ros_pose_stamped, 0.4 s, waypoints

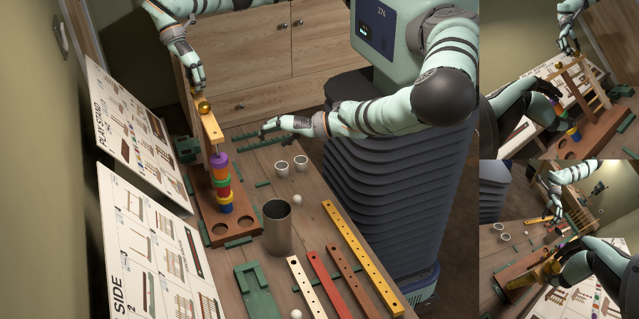R 549 -52 309, 0 0 -100, -25 97 0, 32, tips 13 17 104, 18 61 106, 3 61 105. L 410 130 220, 43 -44 -79, -81 22 -55, 46, tips 13 -10 104, 18 -69 105, 3 -69 105. Base. Camera 691 941 882, -18 -75 -64, -95 30 -9
right_pose: {position: {x: 0.5491, y: -0.0516, z: 0.3093}, orientation: {x: 0.128, y: -0.992, z: 0.002, w: 0.000}}
right_gripper: {position: 0.0317}
right_thumb: {thumb_x: 0.0126, thumb_y: 0.0170, thumb_z: 0.1044}
right_index: {index_x: 0.0182, index_y: 0.0613, index_z: 0.1056}
right_middle: {middle_x: 0.0031, middle_y: 0.0613, middle_z: 0.1053}
left_pose: {position: {x: 0.4102, y: 0.1303, z: 0.2203}, orientation: {x: -0.539, y: 0.778, z: -0.318, w: 0.053}}
left_gripper: {position: 0.0462}
left_thumb: {thumb_x: 0.0125, thumb_y: -0.0100, thumb_z: 0.1041}
left_index: {index_x: 0.0176, index_y: -0.0687, index_z: 0.1053}
left_middle: {middle_x: 0.0032, middle_y: -0.0688, middle_z: 0.1051}
base: {forward: 0.0000, left: 0.0000, turn_left: 0.000}

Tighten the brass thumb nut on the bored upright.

right_pose: {position: {x: 0.5491, y: -0.0524, z: 0.3083}, orientation: {x: 0.128, y: -0.992, z: 0.002, w: 0.000}}
right_thumb: {thumb_x: 0.0128, thumb_y: 0.0172, thumb_z: 0.1044}
right_index: {index_x: 0.0182, index_y: 0.0612, index_z: 0.1056}
right_middle: {middle_x: 0.0031, middle_y: 0.0608, middle_z: 0.1052}
left_pose: {position: {x: 0.4101, y: 0.1304, z: 0.2204}, orientation: {x: -0.539, y: 0.778, z: -0.318, w: 0.053}}
left_gripper: {position: 0.0465}
left_thumb: {thumb_x: 0.0126, thumb_y: -0.0097, thumb_z: 0.1041}
left_index: {index_x: 0.0176, index_y: -0.0688, index_z: 0.1053}
left_middle: {middle_x: 0.0032, middle_y: -0.0690, middle_z: 0.1051}
base: {forward: 0.0001, left: -0.0001, turn_left: 0.000}
